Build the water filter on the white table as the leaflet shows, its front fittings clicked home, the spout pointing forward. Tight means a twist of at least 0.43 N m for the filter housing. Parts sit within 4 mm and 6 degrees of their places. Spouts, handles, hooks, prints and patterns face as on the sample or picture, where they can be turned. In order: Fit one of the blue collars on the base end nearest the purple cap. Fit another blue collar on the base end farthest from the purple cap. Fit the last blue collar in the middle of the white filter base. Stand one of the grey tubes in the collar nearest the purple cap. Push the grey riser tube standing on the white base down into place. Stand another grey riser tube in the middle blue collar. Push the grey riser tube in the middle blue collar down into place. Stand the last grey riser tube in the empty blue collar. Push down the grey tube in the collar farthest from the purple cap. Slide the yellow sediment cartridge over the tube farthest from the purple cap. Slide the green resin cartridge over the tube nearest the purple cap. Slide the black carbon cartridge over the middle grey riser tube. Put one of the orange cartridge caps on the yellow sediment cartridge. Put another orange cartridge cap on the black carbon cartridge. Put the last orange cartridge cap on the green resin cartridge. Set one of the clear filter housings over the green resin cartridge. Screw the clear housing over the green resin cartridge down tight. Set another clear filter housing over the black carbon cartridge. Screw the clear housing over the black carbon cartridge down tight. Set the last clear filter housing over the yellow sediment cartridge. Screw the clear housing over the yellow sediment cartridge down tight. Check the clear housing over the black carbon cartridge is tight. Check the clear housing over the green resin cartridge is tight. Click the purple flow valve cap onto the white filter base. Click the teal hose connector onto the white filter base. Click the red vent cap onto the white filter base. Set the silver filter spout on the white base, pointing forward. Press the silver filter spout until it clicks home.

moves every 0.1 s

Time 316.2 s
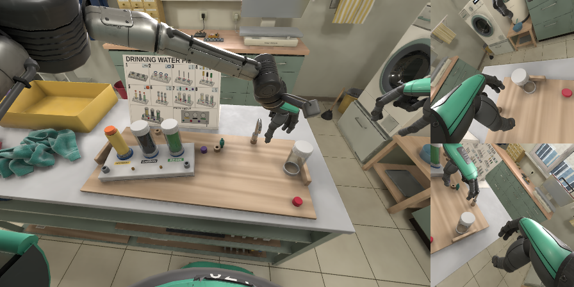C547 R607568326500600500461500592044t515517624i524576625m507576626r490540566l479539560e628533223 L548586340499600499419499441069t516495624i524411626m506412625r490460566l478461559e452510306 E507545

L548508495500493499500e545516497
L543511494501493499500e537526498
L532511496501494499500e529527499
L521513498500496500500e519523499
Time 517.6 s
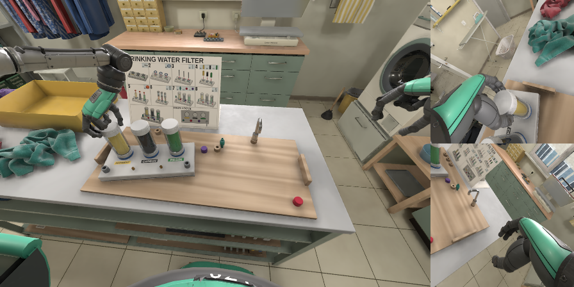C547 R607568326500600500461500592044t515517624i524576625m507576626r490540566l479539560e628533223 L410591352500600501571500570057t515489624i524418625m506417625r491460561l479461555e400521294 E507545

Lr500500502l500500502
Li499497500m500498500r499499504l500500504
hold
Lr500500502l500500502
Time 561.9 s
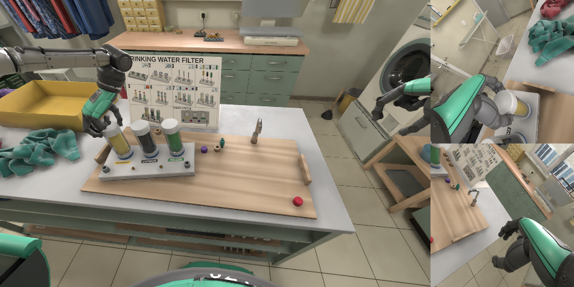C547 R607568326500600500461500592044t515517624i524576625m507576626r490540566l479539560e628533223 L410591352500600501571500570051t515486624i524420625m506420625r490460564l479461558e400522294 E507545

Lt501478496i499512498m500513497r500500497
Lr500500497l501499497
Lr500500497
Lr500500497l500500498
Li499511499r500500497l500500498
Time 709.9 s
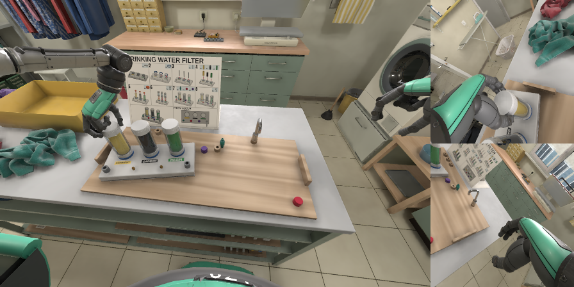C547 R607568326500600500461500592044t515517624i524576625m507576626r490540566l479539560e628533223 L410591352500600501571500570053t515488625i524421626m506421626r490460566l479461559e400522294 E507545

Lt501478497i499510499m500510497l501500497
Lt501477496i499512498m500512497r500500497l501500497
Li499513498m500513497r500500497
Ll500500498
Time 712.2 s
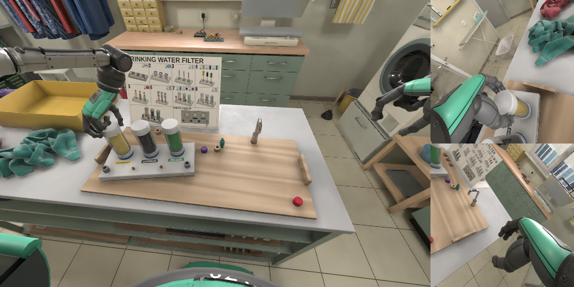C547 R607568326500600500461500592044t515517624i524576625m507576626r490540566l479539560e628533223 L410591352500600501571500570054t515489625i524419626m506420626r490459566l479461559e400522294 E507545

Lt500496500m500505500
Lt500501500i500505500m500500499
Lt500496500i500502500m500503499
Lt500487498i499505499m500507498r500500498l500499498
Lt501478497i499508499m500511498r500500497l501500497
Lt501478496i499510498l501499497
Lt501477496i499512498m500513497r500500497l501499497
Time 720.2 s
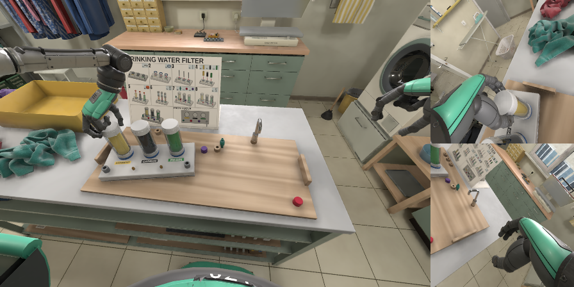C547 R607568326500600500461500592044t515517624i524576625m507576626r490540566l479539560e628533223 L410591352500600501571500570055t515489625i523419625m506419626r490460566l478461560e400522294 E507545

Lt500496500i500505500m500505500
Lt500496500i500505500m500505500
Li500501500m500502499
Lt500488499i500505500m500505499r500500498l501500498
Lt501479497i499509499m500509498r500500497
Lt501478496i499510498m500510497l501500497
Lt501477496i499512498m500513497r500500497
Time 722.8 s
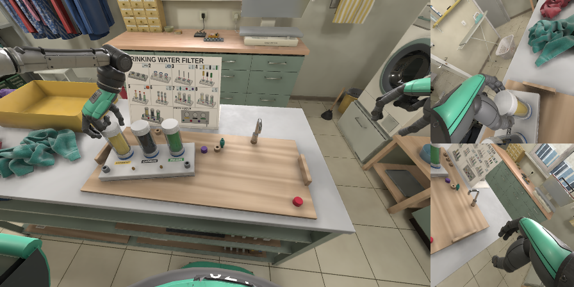C547 R607568326500600500461500592044t515517624i524576625m507576626r490540566l479539560e628533223 L410591352500600501571500570061t515492625i524416625m506416626r490460566l478461559e400522294 E507545

Lt500496500i500505500m500505500l501500500
Lt500496500i500505500m500505500
Lt500496500i500505500m500505500
Lt500497500i500501500m500502500
Lt501489499i499505500m500505499r500500498l500500498
Lt501480497i499509499m500509497r500500497
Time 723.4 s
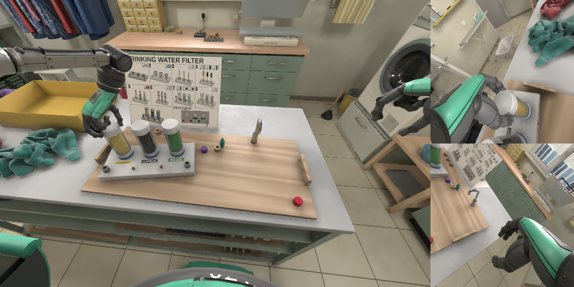C547 R607568326500600500461500592044t515517624i524576625m507576626r490540566l479539560e628533223 L410591352500600501571500570052t515488625i524421626m506421626r490459565l479461559e400522294 E507545

Lt501478497i499510499m500510497l501500497
Lt501477496i499513498m500512497r500500497
Lm500513497r500500497l501500498
Ll500500498
Lm500512497r500500497l500500498
hold
Lt501483498i499509499m500509498l500500499
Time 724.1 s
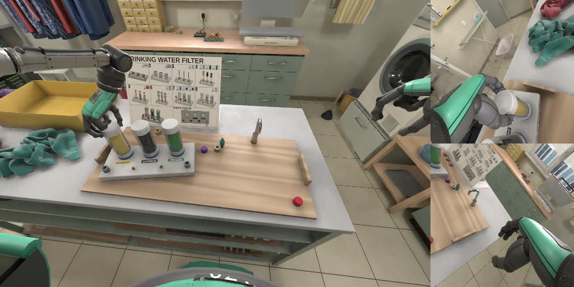C547 R607568326500600500461500592044t515517624i524576625m507576626r490540566l479539560e628533223 L410591352500600501571500570050t515487624i524422625m506421625r490460559l479461554e400522294 E507545

Lt500494500i500503500m500503500r500500501
Lt500501500i500499500m500499500l500500501
Lt500501500i500499500m500499500
Lt500502500i500498500m500498500
Lt500502500i500498500m500498500
Lt500505500i500494500m500494500r500500501l500500501
Lt500504500r500500502l500500502
Lt500502500r500499503l501501502
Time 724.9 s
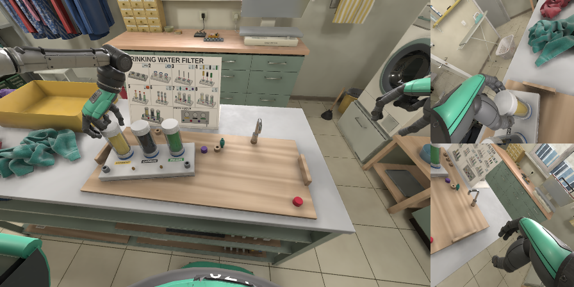C547 R607568326500600500461500592044t515517624i524576625m507576626r490540566l479539560e628533223 L410591352500600501571500570063t515493625i524415626m506415626r491460562l478461556e400522294 E507545

Lr499499503l501501502
Lr500500502l500500502
Lr500500502l500500502
Lt500498500i499502500m500503500r500501502
Lt500496500i499504500m500505500l500500501
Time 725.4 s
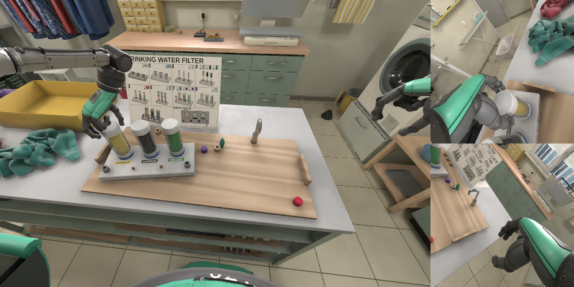C547 R607568326500600500461500592044t515517624i524576625m507576626r490540566l479539560e628533223 L410591352500600501571500570062t515492625i524415626m506415626r490460566l479461559e400522294 E507545

hold
Lt500496500i500504500m500505500
Lt500496500i500505500m500505500
Lt500496500m500505500
Lt500501500i500505500m501500500
Lt500493500i500503500m500504499r500500499
Lt501484498i500506499m500508498r500500497l501499498
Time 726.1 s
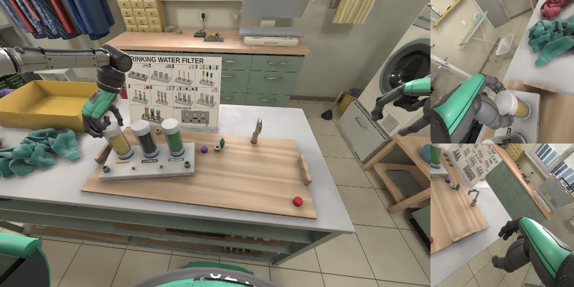C547 R607568326500600500461500592044t515517624i524576625m507576626r490540566l479539560e628533223 L410591352500600501571500570053t515488625i524421626m506421626r490460566l478461559e400522294 E507545

Lt501477496i499509498m500511497
Lr500500497l501499497
Lt501477496i499512498m500513497r500500497
Lr500500497l500500498
Lr500500497l500500498
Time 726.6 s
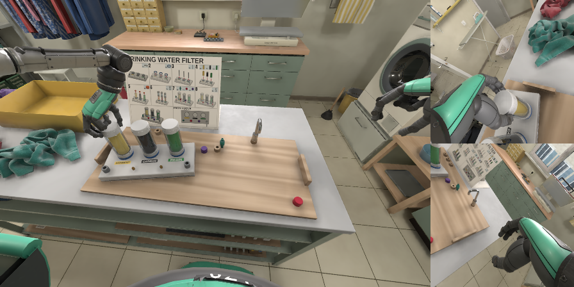C547 R607568326500600500461500592044t515517624i524576625m507576626r490540566l479539560e628533223 L410591352500600501571500570050t515486624i524421625m506421625r490460561l479460556e400522294 E507545

Lr500500497l500500498
Lt501483498i499509499m500510498
Lt500494500i500503500m500503500r500500501l500500501
Lt500501500i500499500m500499500
Lt500501500i500499500m500499500
L500500500t500501500i500498500m500498500
Lt500502500i500498500m500498500
Lt500505500i500494500m500494500r500500501l500500501
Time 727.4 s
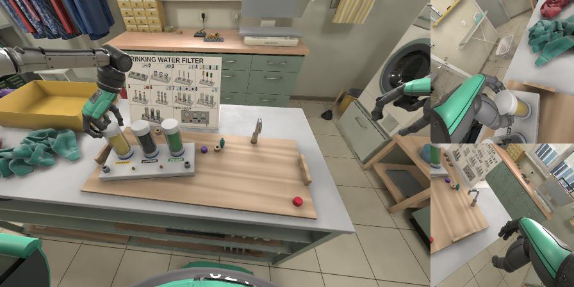C547 R607568326500600500461500592044t515517624i524576625m507576626r490540566l479539560e628533223 L410591352500600501571500570056t515490625i524418625m506418626r490460561l478460555e400522294 E507545

Lr500500502l500500502
Lt500503500l501501503
Li499499500r500500502
Lt500499500r500500502l500500502
Lt500499500r500500502
Lt500498500i500503500m500503500r500499502l500500501
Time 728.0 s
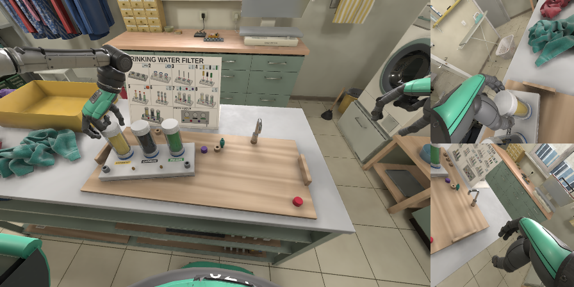C547 R607568326500600500461500592044t515517624i524576625m507576626r490540566l479539560e628533223 L410591352500600501571500570064t515493625i523414625m506414626r490460565l478461559e400522294 E507545

Lt500496500i500505500m500505500
Li500505500m500505500
Lt500496500i500505500m500505500
Lt500496500i500505500m500505500
Lt500496500i500505500m500506500
Lt500497500i500501500m500502499
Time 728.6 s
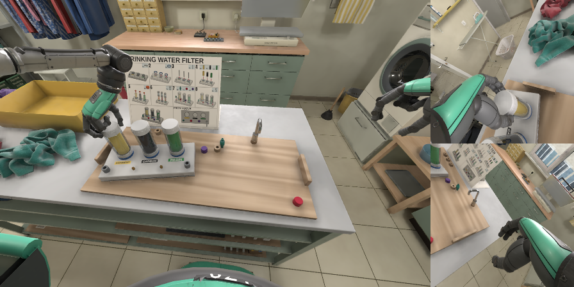C547 R607568326500600500461500592044t515517624i524576625m507576626r490540566l479539560e628533223 L410591352500600501571500570053t515489625i524421625m506421626r490459566l479461559e400522294 E507545

Lt500489499i500505500m500505499r500500498l500500498
Lt501480497i499508499m500509497r500500497
Lt501478496i499510498m500510497l501500497
Lt501477496i499512498m500513497r500500497
Li499513498r499500497l501499497
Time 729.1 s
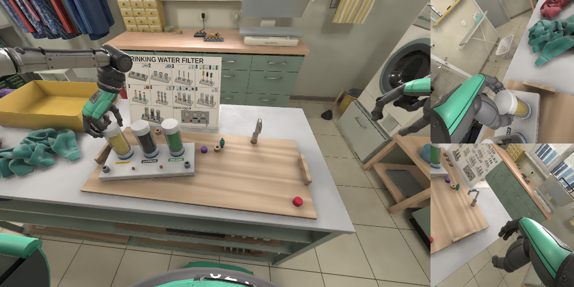C547 R607568326500600500461500592044t515517624i524576625m507576626r490540566l479539560e628533223 L410591352500600501571500570050t515486624i524421625m506421625r491460562l479461556e400522294 E507545

hold
Lr500500497l500500498
L500499500l500500498
Lt501483498i499509499m500509498
Lt500494500i500503500m500503500r500500501l500499500
Lt500501500i500499500m500499500l500500501
Lt500501500i500499500m500499500
Lt500501500i500498500m500498500
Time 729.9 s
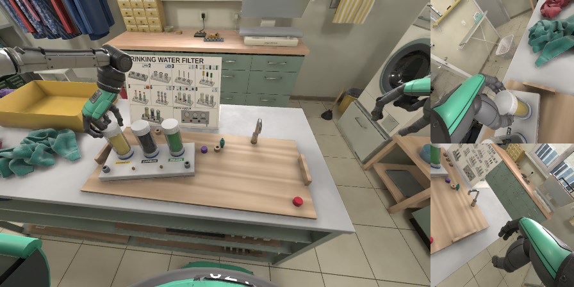C547 R607568326500600500461500592044t515517624i524576625m507576626r490540566l479539560e628533223 L410591352500600501571500570055t515489625i524419625m506419626r490460560l478460554e400522294 E507545

Lt500502500i500498500m500498500
Lt500505500i500494500m500494500r499500501l501500501
Lr500500502l500500502
Lt500502500l500500503
Li499499500r500500502l500500503
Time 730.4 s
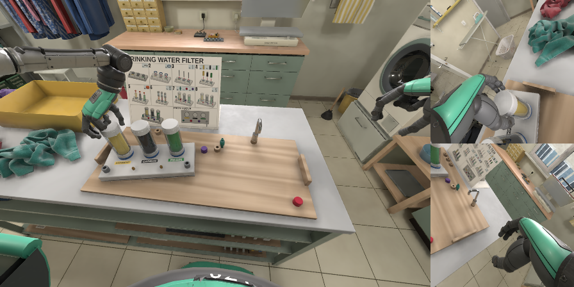C547 R607568326500600500461500592044t515517624i524576625m507576626r490540566l479539560e628533223 L410591352500600501571500570064t515493625i524414625m506414626r490460562l478460557e400522294 E507545

Lr500500502
Lr500500502l500500502
Lt500498500i500503500m500503500r500500503l501501502
Lt500496500i500505500m500505500
Lt500496500i500505500
Lt500496500i500505500m501505500
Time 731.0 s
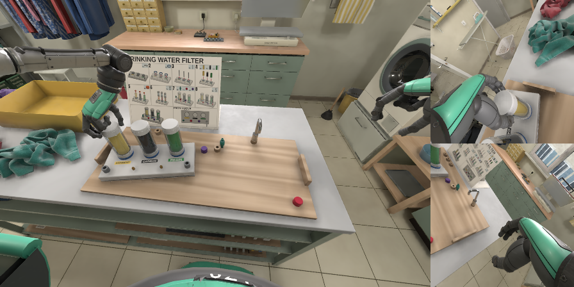C547 R607568326500600500461500592044t515517624i524576625m507576626r490540566l479539560e628533223 L410591352500600501571500570057t515490625i523418625m506418626r490460566l479461560e400522294 E507545

Lt500496500i500505500m501505500
Lt500496500i500505500m500506500
Li500502500m500502499
Lt501488498i500505499m500505498r500500498l500500498
Lt501479497i499509499m500509497r500500497l500500497
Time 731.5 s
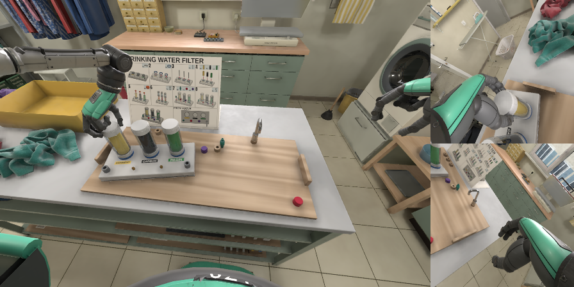C547 R607568326500600500461500592044t515517624i524576625m507576626r490540566l479539560e628533223 L410591352500600501571500570052t515487624i524421625m506421625r490460565l479461559e400522294 E507545

Lt501478497i499510499m500510498l501500497
Lt501477496i499512498m500512497r500500497l501500497
Lr500500497
Ll500500498
Lr500500497l500500498
hold
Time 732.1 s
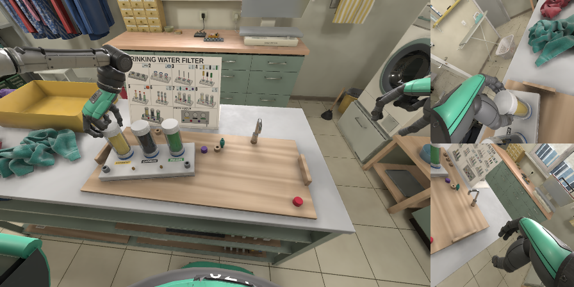C547 R607568326500600500461500592044t515517624i524576625m507576626r490540566l479539560e628533223 L410591352500600501571500570050t515487624i524421625m506421625r491460560l479461554e400522294 E507545

Lt501483498i499509499m500509498
Lt500494500i500503500m500503500r500500501
Lt500501500i500499500m500499500l500500501
Lt500501500i500499500m500499500
Lt500501500i500498500m500498500
Lt500502500i500498500m500498500
Lt500505500i500494500m500494500r500500501l500500501
Lt500504500m500495500r500500502l500500502
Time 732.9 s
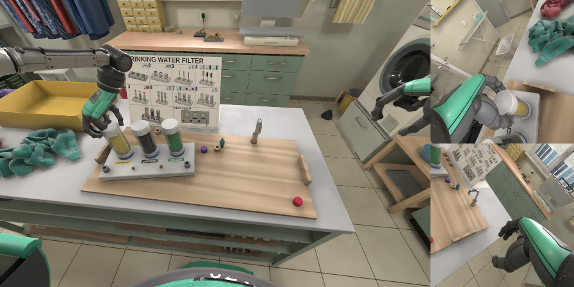C547 R607568326500600500461500592044t515517624i524576625m507576626r490540566l479539560e628533223 L410591352500600501571500570061t515492625i524416625m506416625r491460561l479461555e400522294 E507545

Ll500500503
Li499499500r500500502
Lr500500502
Ll500500502
Lt500497500i500503500m500503500r499499503
Lt500495500i500505500m500505500
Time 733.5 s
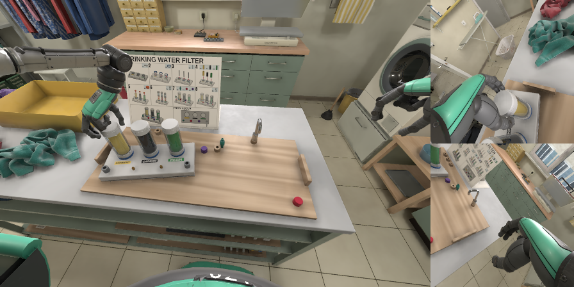C547 R607568326500600500461500592044t515517624i524576625m507576626r490540566l479539560e628533223 L410591352500600501571500570064t515493625i523414625m506414625r491460564l478461559e400522294 E507545

Li500505500m500505500
Lt500496500i500505500m500505500r500500501
Lt500496500i500505500m500505500
Li500505500m500505500
Lt500496500i500502500m500502500
Lt501487499i500505500m500505499r500500498l501500498
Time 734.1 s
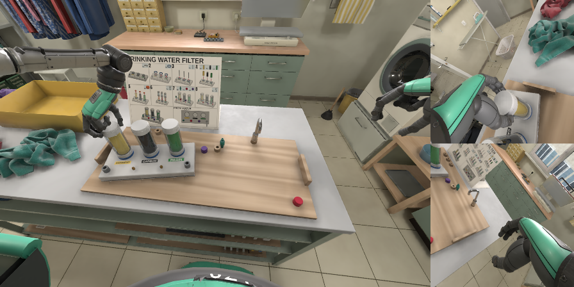C547 R607568326500600500461500592044t515517624i524576625m507576626r490540566l479539560e628533223 L410591352500600501571500570053t515489625i524421625m506420626r490460566l478461559e400522294 E507545

Lt501479497i499509499m500509497r500500497
Lt501478496m500510497l501499497
Lt501477496i499512498m500512497r500500497
Li499513498r500500497l501499498
Ll500500498
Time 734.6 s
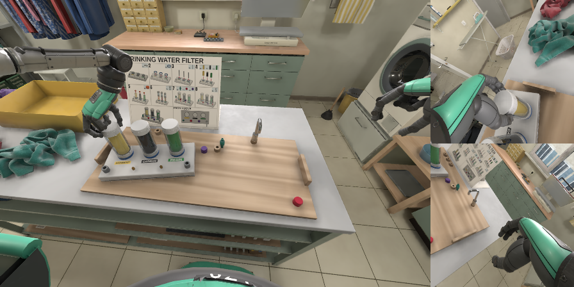C547 R607568326500600500461500592044t515517624i524576625m507576626r490540566l479539560e628533223 L410591352500600501571500570050t515486624i524421625m506421625r490460562l479460556e400522294 E507545

Lr500500497l500500498
hold
Lt501483498i499509499m500509498l500500499
Lt500494500i500503500m500503500r500500501
Lt500501500i500499500m500499500l500500501
Lt500501500i500499500m500499500
Lt500501500i500498500m500498500
Lt500502500i500498500m500498500
Lt500505500i500494500m500494500r500500501l501500501
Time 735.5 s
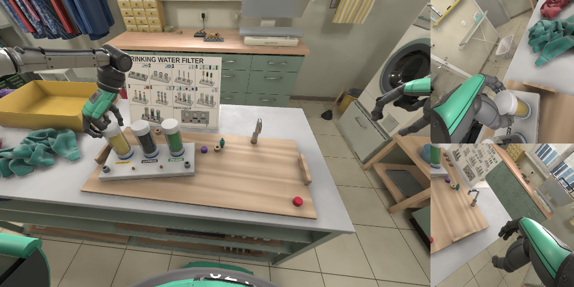C547 R607568326500600500461500592044t515517624i524576625m507576626r490540566l479539560e628533223 L410591352500600501571500570057t515490625i524418626m506418626r490460561l478460555e400522294 E507545

Lr500500502l501501502
Lt500503500r500499503l500501504
Li499499500m500499500r500499503
Lt500499500r500500502l500500502
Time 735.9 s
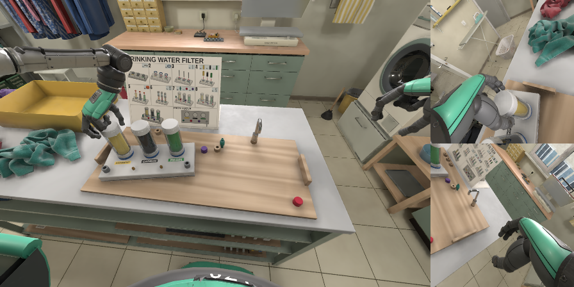C547 R607568326500600500461500592044t515517624i524576625m507576626r490540566l479539560e628533223 L410591352500600501571500570065t515493625i524414626m506414626r490459564l478461559e400522294 E507545

Lt500499500r500500502l501500501
Lt500498500i500502500m500503500r500501502
Lt500496500i500504500m500505500
Li500504500m500505500
Lt500496500i500505500m500505500
Lt500496500i500505500m500505500
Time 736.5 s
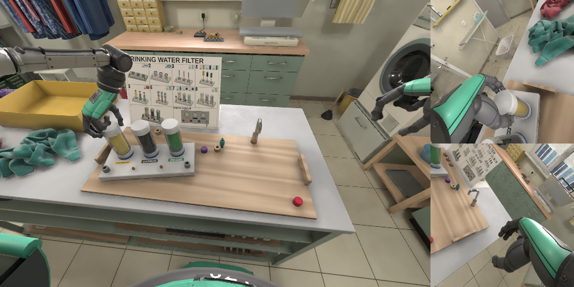C547 R607568326500600500461500592044t515517624i524576625m507576626r490540566l479539560e628533223 L410591352500600501571500570055t515489625i524419626m506419626r490460566l479461559e400522294 E507545

Lt500496500i500505500m500505500
Lt500500499i500501500m500501500
Lt500492499i500503499m500504498r500499499
Lt501483498i499507499m500508498r500500497l500500498
Lt501477497i499510499m500511497
Lt501479497r500500497l501500497
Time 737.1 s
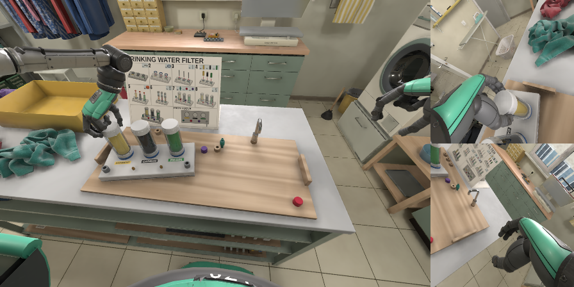C547 R607568326500600500461500592044t515517624i524576625m507576626r490540566l479539560e628533223 L410591352500600501571500570051t515487624i524421625m506421625r490460563l479461557e400522294 E507545

Lt501478496i499512498m500513497r500500497
Lr500500497l501499497
Lr500500497
Li499511499r500500497l500500498
Lt501483498i499508499m500509498l500500499
Lt500494500i500503500m500503500r500500501
Lt500501500i500499500m500499500l500500501
Lt500501500i500499500m500499500
Lt500502500i500498500m500498500
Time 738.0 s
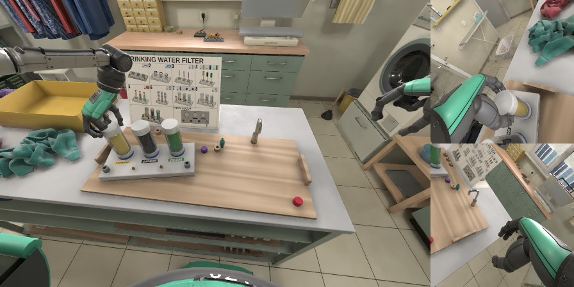C547 R607568326500600500461500592044t515517624i524576625m507576626r490540566l479539560e628533223 L410591352500600501571500570055t515489624i524419625m506419625r491460561l479461555e400522294 E507545

Lt500502500i500498500m500498500
Lt500505500i500494500m500494500r500500501l501500501
Lt500503500r500500502l500500502
Ll500500503
Lm500499500r499500502l500500504
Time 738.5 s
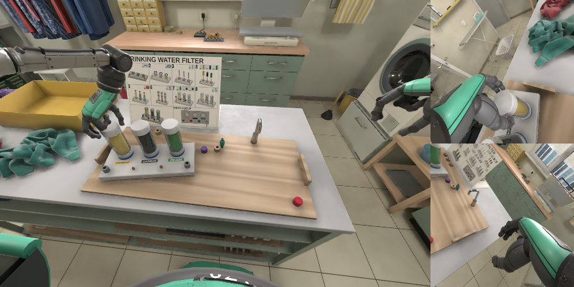C547 R607568326500600500461500592044t515517624i524576625m507576626r490540566l479539560e628533223 L410591352500600501571500570064t515493624i524414625m506414625r491460563l479461557e400522294 E507545

Lr499500502l500500502
Ll500500502
Lt500497500i500503500m500503500r500500502
Lt500495500i500505500m500505500
Lt500495500i500505500m500505500
